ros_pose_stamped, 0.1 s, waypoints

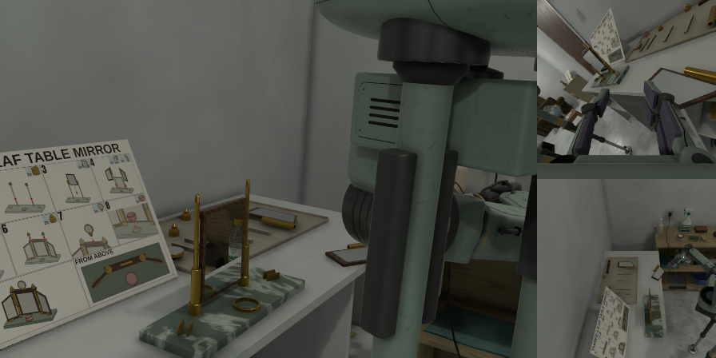R 519 -406 102, 37 90 -22, 67 -42 -61, 54. Base. Camera -202 530 428, 78 -59 -21, -59 -81 5
pose: {position: {x: 0.5193, y: -0.4061, z: 0.1018}, orientation: {x: -0.757, y: -0.197, z: -0.372, w: 0.500}}
gripper: {position: 0.0538}
base: {forward: 0.0000, left: 0.0000, turn_left: 0.000}

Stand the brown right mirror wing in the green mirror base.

pose: {position: {x: 0.5079, y: -0.4214, z: 0.0927}, orientation: {x: -0.754, y: -0.087, z: -0.367, w: 0.538}}
gripper: {position: 0.0336}
base: {forward: 0.0000, left: 0.0001, turn_left: 0.000}
